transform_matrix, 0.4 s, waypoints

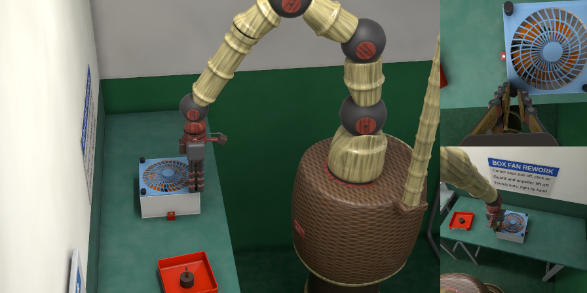R 455 -199 110, 1 -1 -100, -28 -96 0, 15. Base. Camera 962 1227 1344, -31 -75 -59, -92 38 0
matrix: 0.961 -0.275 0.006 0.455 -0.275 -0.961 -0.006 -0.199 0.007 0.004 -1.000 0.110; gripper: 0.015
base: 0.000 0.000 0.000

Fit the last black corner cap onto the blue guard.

matrix: 0.961 -0.275 -0.004 0.452 -0.275 -0.961 0.005 -0.197 -0.005 -0.003 -1.000 0.097; gripper: 0.008
